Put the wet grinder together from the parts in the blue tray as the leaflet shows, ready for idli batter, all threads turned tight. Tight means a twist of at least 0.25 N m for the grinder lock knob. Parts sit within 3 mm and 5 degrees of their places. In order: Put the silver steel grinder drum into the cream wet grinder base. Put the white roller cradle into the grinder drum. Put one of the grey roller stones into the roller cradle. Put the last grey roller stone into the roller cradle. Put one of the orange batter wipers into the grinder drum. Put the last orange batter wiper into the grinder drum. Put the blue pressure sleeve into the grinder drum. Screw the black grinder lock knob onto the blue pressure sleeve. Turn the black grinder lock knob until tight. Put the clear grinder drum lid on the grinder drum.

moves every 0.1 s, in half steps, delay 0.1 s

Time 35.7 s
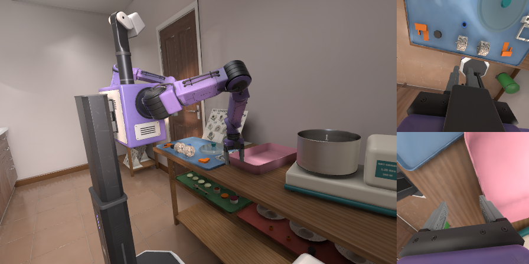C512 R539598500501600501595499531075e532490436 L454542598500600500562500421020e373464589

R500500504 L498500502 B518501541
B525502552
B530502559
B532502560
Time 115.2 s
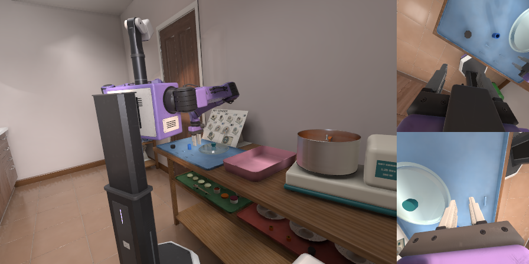C512 R489592580501600500426500432030e539506522 L427542621500600500584500446072e346493600

R500502506 B537502556
R498504510 L498506510 B544503567
B546503568
B543503562
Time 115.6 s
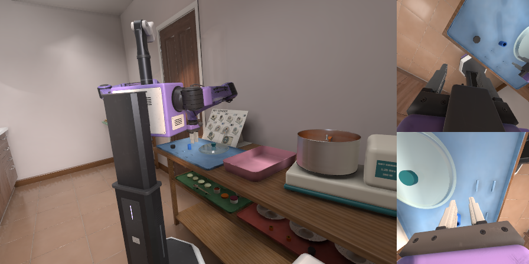C512 R482593603501600500437500422030e539506555 L414542633500600500592500460072e336493599

B534502550
B522501532
L502496494
R504498494 L504496494
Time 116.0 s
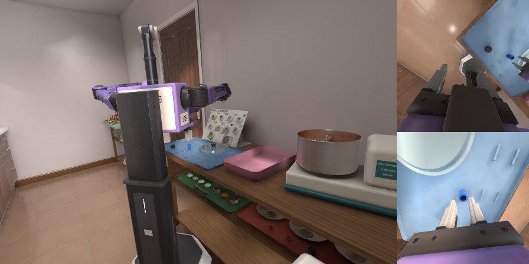C512 R473593620501600499448500415030e537506575 L402543642500600499596499471072e330493598

hold
hold
hold
hold
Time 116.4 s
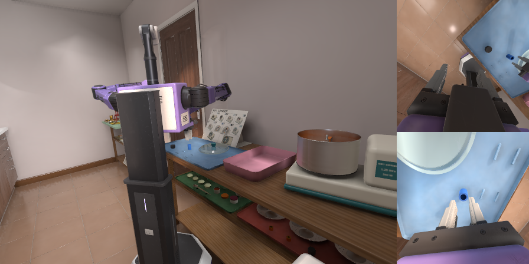C512 R474592619501600500447500415030e537506575 L403542641500600500596500471072e330493599

hold
R500498498
hold
hold
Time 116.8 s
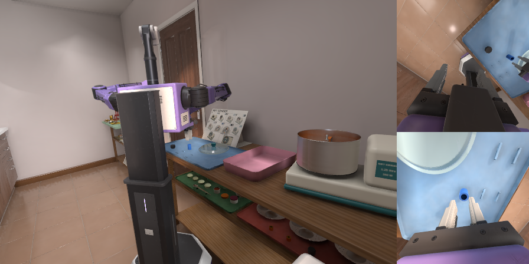C512 R474592619501600500447500415030e537506575 L403542641500600500596500471072e331493599

hold
R500500500500500500518
hold
hold
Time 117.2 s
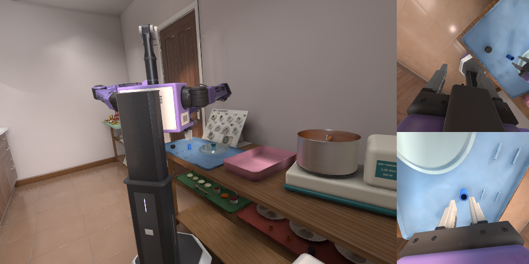C512 R474592619501600500447500415048e537506575 L403542641500600500596500471072e331493599

hold
hold
hold
R498516500
R498534498
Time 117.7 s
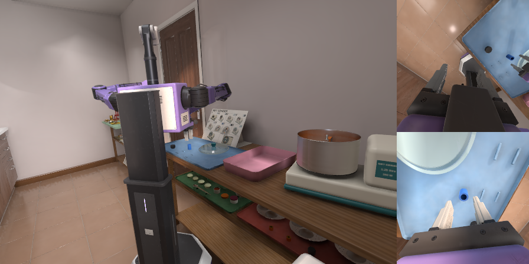C512 R474592619501600500447500415048e537506575 L403542641500600500596500471072e331493599

R498552496
R500556498500500502500
R500554498
R500546498
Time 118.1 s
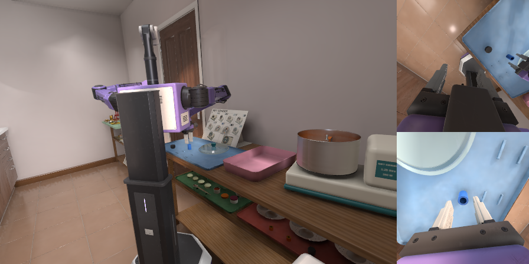C512 R474600619500600500447500415048e536511575 L403542641500600500596500471072e331493599

R500530498
R500516500
hold
hold
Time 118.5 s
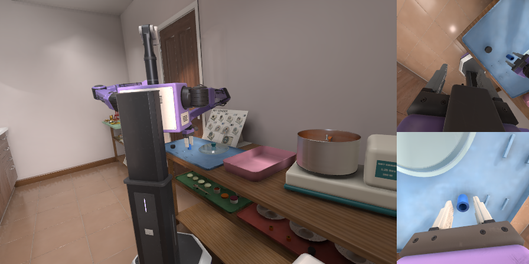C512 R474605619500600500447500415048e535513576 L403542641500600500596500471072e331493599

hold
R500500500500500500460
R500500500500500500460
R500500500500500500460
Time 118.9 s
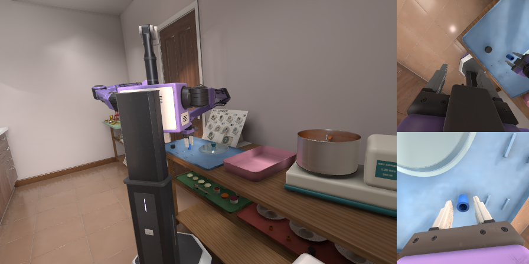C512 R474605619500600500447500415026e535513576 L403542641500600500596500471072e331493599

R500500498500500500475
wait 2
R500500500
hold
R500496500
R500474500
R502446500
